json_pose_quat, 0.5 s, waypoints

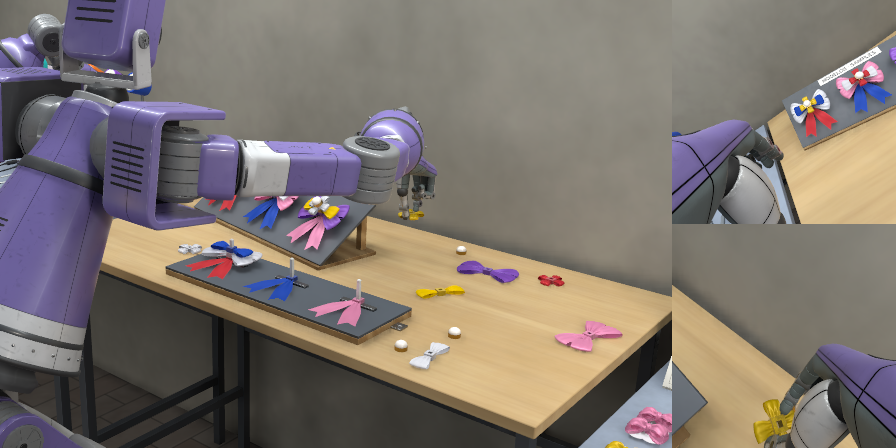R 716 -197 110, 1 0 -100, 100 5 1, 14, tips 15 26 125, 15 65 125, 7 44 72, -10 40 64. L 388 381 249, 0 0 -100, -100 0 0, 96, tips 15 12 123, 21 -106 124, 4 -106 125, -13 -107 122. Base. Camera -835 -1191 690, 75 58 -32, 62 -79 3
{"right": {"position": [0.716, -0.197, 0.110], "rotation": [0.002, 0.690, 0.724, 0.003], "gripper": 0.014, "thumb": [0.015, 0.026, 0.125], "index": [0.015, 0.065, 0.125], "middle": [0.007, 0.044, 0.072], "ring": [-0.010, 0.040, 0.064]}, "left": {"position": [0.388, 0.381, 0.249], "rotation": [0.000, 0.707, -0.707, 0.000], "gripper": 0.096, "thumb": [0.015, 0.012, 0.123], "index": [0.021, -0.106, 0.124], "middle": [0.004, -0.106, 0.125], "ring": [-0.013, -0.107, 0.122]}, "base": [0.000, 0.000, 0.000]}

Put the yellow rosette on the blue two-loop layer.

{"right": {"position": [0.629, -0.119, 0.161], "rotation": [-0.002, 0.602, 0.799, 0.001], "gripper": 0.011, "thumb": [0.015, 0.027, 0.125], "index": [0.015, 0.064, 0.125]}}
